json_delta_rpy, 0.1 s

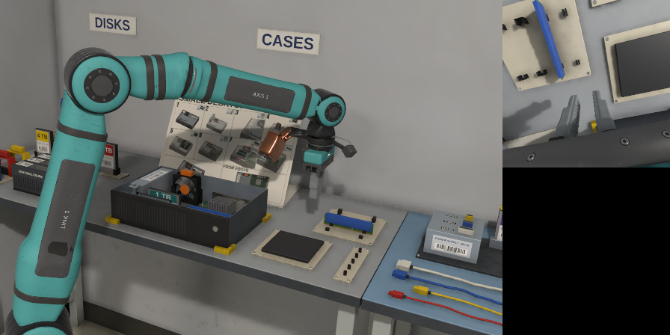R 383 -614 909, 0 1 -100, -93 37 0, 21. Base. Camera -974 -510 1430, 94 5 -32, 6 -100 5

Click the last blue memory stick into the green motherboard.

{"arm": {"position": {"x": 1.8, "y": -20.0, "z": -6.8}}}
